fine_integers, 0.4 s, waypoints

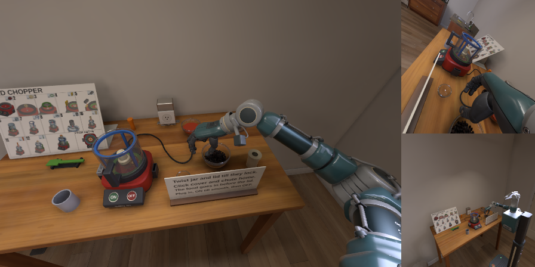R 508 -71 134, 3 19 -98, 35 92 19, 32, tips 15 22 124, 24 69 124, 6 70 125, -10 40 65, -21 39 59. Base. Camera 136 -16 558, 74 -11 -67, -15 -99 0
50781,-7077,13424,-5547,-30721,-2986,3231,1512,2244,12384,2358,6934,12448,632,7015,12454,-983,4028,6541,-2112,3935,5903,0,0,0

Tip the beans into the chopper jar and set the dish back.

55354,-19927,11910,206,-30035,-8426,3608,1477,2038,12446,2356,7198,12526,627,7229,12483,-983,4026,6655,-2100,3836,5949,-1,15,3
